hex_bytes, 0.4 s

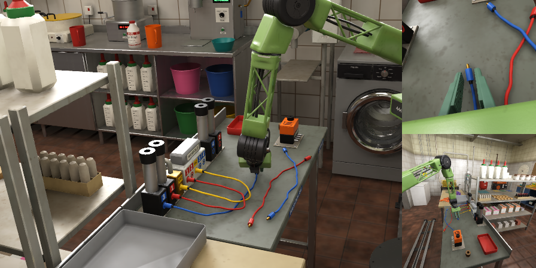R 153 827 1564, 12 71 69, 99 0 -17, 24. Base. Camera 845, -3 39 92, 100 7 0

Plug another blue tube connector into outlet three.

7A67FD8737ED801812FD0800800800
